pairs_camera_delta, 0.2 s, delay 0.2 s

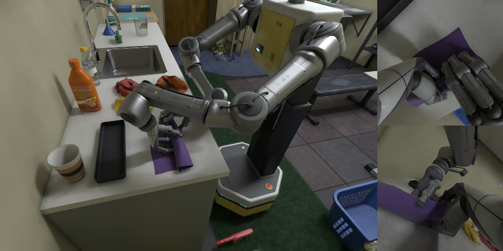R -80 15 801, -58 70 42, -77 -31 -56, 46, tips 13 19 134, 25 82 135, 6 81 136, -11 82 131. L -43 54 767, 87 17 46, 42 -75 -52, 12, tips 15 -30 134, 26 -58 136, 7 -60 135, -11 -69 131. Base. Camera 1505, 3 -75 -66

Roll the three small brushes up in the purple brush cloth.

R: grip=-14 thumb thumb_x=+1 thumb_y=+6 thumb_z=+0 index index_x=+0 index_y=-8 index_z=+0 middle middle_x=+0 middle_y=-10 middle_z=+0 ring ring_x=+0 ring_y=-8 ring_z=+0 | L: position x=+0 y=+0 z=+0 rotation rx=-0.1 ry=+0.0 rz=+0.0 grip=-12 thumb thumb_x=+1 thumb_y=-13 thumb_z=-3 index index_x=-3 index_y=+9 index_z=-3 middle middle_x=+0 middle_y=+2 middle_z=-1 ring ring_x=+0 ring_y=+0 ring_z=+0
